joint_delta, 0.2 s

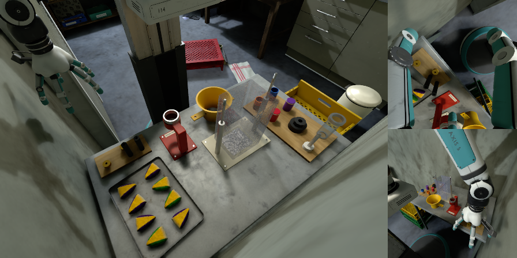R joints 73 29 120 0 31 -163, 195 -428 256, 0 0 -100, 0 100 0, 158, tips 0 -90 147, 85 -28 147, 53 73 147, -53 73 147, -85 -28 147. Torso joints 878. Camera 817 -334 673, -50 30 -81, 54 84 -3

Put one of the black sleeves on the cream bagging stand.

R478503504500494552494t500507500i493502500m496494500r504494500l507502500
